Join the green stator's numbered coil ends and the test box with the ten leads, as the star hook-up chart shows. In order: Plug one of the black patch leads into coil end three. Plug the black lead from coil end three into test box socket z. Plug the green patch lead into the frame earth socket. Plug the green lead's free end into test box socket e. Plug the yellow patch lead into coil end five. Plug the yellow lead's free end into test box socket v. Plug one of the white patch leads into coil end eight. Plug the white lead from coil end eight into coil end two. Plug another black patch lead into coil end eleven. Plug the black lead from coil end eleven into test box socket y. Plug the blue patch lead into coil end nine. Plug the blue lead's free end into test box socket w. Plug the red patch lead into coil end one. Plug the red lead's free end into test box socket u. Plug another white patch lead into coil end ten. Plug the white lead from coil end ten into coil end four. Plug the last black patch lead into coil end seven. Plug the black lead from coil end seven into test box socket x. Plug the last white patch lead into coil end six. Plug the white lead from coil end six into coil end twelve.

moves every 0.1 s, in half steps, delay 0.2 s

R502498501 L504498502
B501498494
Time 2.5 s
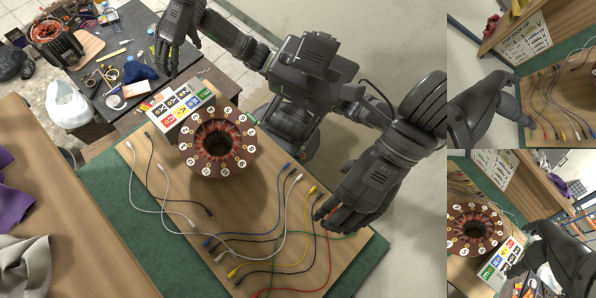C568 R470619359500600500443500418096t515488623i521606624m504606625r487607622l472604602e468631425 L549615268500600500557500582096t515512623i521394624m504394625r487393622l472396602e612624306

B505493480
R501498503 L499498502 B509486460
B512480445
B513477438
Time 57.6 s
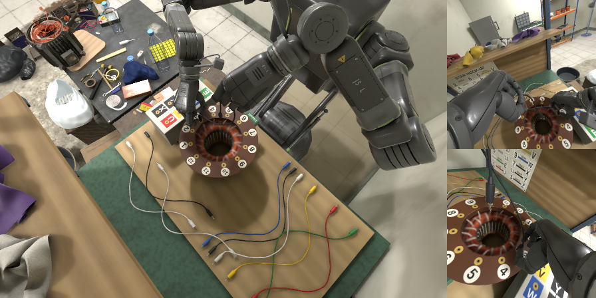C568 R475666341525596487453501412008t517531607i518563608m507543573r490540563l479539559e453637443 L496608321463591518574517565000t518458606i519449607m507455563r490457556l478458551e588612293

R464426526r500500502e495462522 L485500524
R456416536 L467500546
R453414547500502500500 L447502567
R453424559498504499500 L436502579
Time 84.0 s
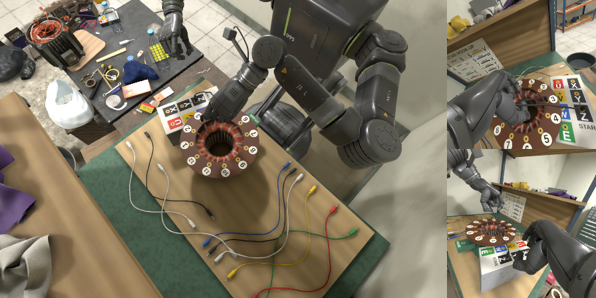C568 R465647385533577445470453417015t517526606i517567607m506544574r490540566l478539559e472632507 L489643334472595511565510575014t517474606i517432608m506457574r490460567l478460559e576621295

Ll500500499
hold
Lr500499499
hold
R505496498 Lr501500498
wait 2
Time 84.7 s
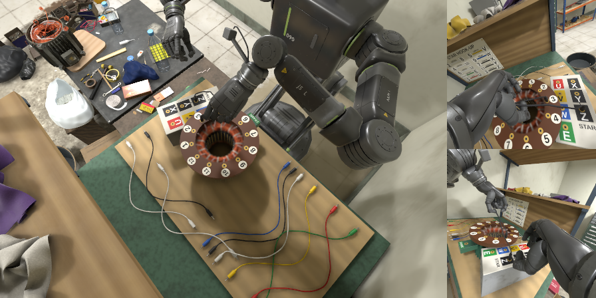C568 R467648385534575443472450418015t517526606i517567607m506544574r490540566l478539559e472632507 L489643334472595511565510575014t517474606i517432608m506457574r490460567l478461560e576621295

hold
L495502509
L486508518r500500498
L481514524
L481516524r499500500
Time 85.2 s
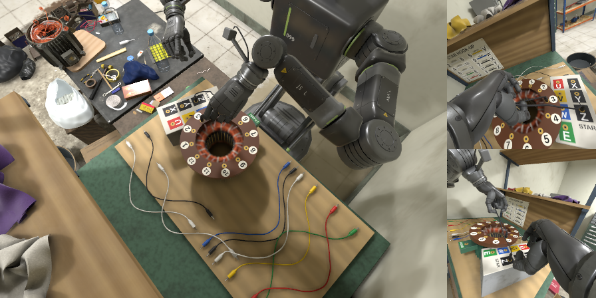C568 R467648385534575443473450418015t517526606i517567607m506544574r490540566l478539559e472632507 L488644334472595511565510575014t517474606i517432608m506457574r490460566l478461559e576621296

L488510514
L497502505r500500501
Ll500500501
hold
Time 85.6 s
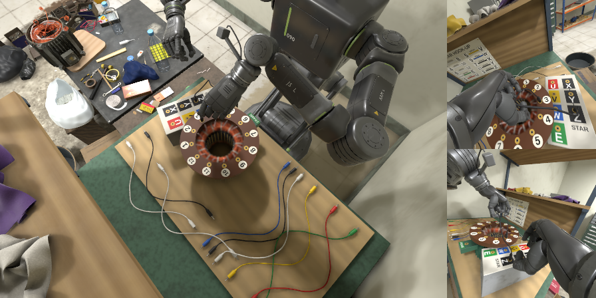C568 R467648385534575443473450418015t517526606i517567607m506544574r490540566l478539559e472633507 L485647338473595511565510575014t517474606i517432608m506457574r490460565l478461558e571622298

Ll501500501
Lt500503504i499496506m500500504r500500501
Lt501512514i499485515m499498521r500502513l501502506
Lt500526518i501471517m498478542r498488541l501500525
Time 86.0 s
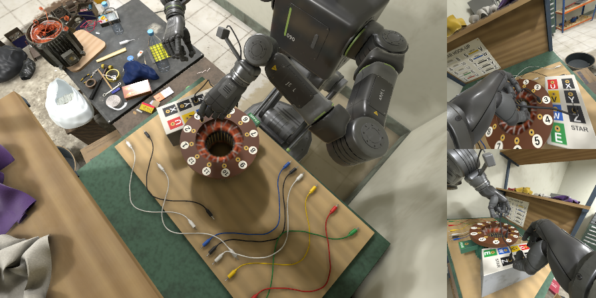C568 R467648385534575443473450418015t517526606i517567607m506544574r490540566l478539559e472633507 L485647338472595511565510575014t517474606i517432608m506457574r490460566l478461559e571622298

Lt500531513i503468509m498445545r496455553l497476545
Lt499526503i505480501m499447528r496439541l492441538
Lt498514498i504492498m500461508r499450515l492436516
Lm500482499r501473500l496460498
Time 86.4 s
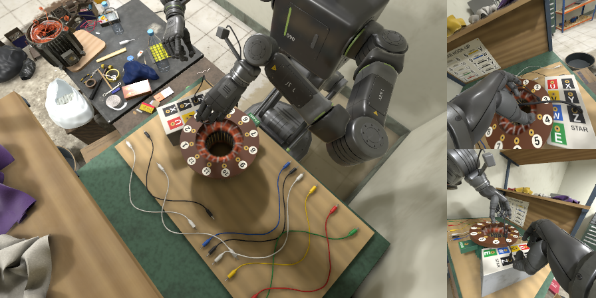C568 R467648385534575443473450418015t517526606i517567607m506544574r490540566l478539559e472633507 L485647338472595511565510575077t517503625i518398625m504422624r487436617l478452598e571622298

Lm500491500r501487498l500487495
Lt499501500m500496500l501495497
hold
Ll500498499
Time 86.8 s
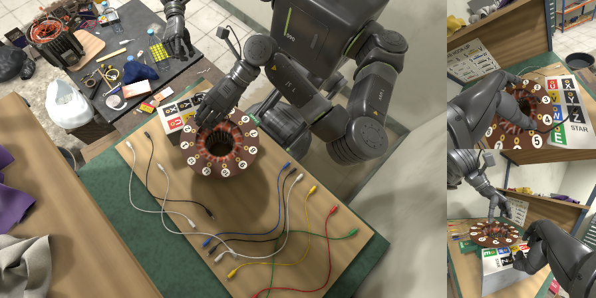C568 R467648385534575443473450418015t517526606i517567607m506544574r490540566l478539559e472633507 L485647338472595511565510575096t516512623i521399626m504394625r487395622l472399604e571622298

hold
hold
hold
hold
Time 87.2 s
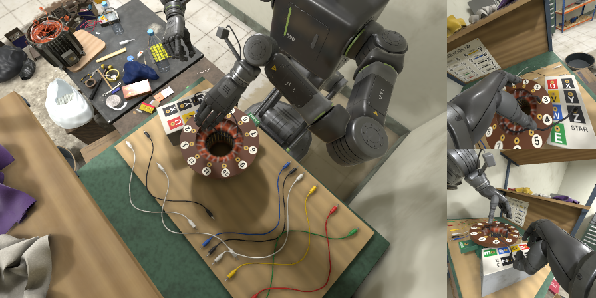C568 R467648385534575443473450418015t517526606i517567607m506544574r490540566l478539559e472632507 L485647338472595511565510575096t515512623i521399626m504394625r487393622l472396602e571622298

hold
hold
hold
hold
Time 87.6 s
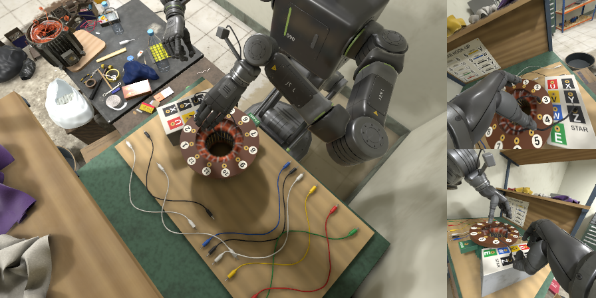C568 R467648385534575443473450418015t517526606i517567607m506544574r490540566l478539559e472632507 L485647338472595511565510575096t515512623i521399626m504394625r487393622l472396602e571622298

hold
hold
hold
Li500495498
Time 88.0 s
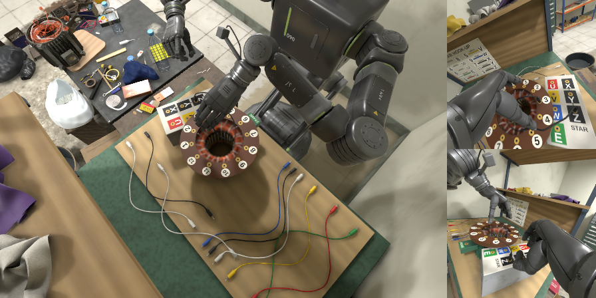C568 R467648385534575443473450418015t517526606i517567607m506544574r490540566l478539559e472633507 L485647338472595511565510575096t515512623i521399626m504394625r487393622l472396602e571622298

Lt500504498i500490496m500497498l500499500
Lt500512494i500482492m500490495r500494497l500497498
Lt499519488i500477486m500483489r500485491l499491494
Lt498519487i500479485m500483488r500483488l498484486
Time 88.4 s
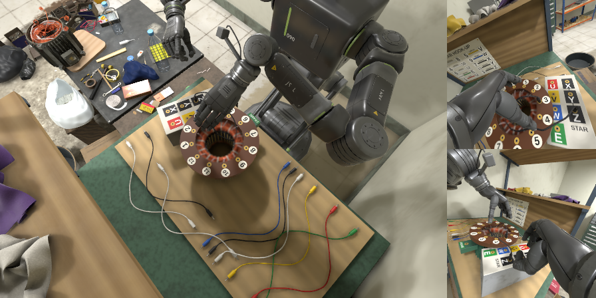C568 R467648385534575443473450418015t517526606i517567607m506544574r490540566l478539559e472633507 L485647338472595511565510575096t515514622i521396625m504392624r487393622l472395602e571622298

Lt499512490i500486488m500488490r500483487l497482483
Lt501506494i500493493m500491493l498487487
Lt501503497m500495496r500494494l499493492
Lt501501498l499496495
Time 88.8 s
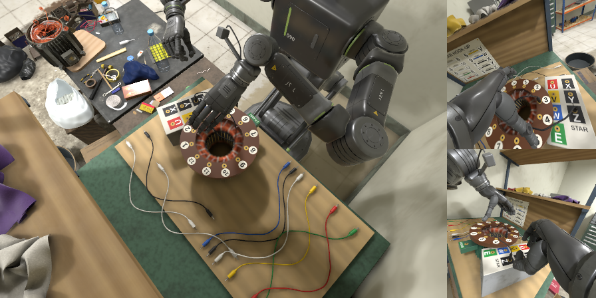C568 R467648385534575443473450418015t517526606i517567607m506544574r490540566l478539559e472633507 L485647338472595511565510575096t514535609i521372609m504374611r487373608l470381590e571622298

L503498504497502501500t500498502i500501501m500501500r500503502l501501501
L505498512487510502500t500494505i500504503m500503502
L508500520478518504500t500497503m500503503r500502503
L508500524471522503500t500497502m500501501r500502502l500501502
